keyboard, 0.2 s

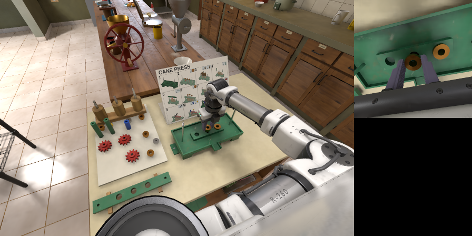R 148 578 455, -1 100 0, 93 1 38, 32. Base. Head -22 49. Camera 680, 0 75 66, 100 0 0

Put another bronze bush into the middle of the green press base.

> d1 f1 x32
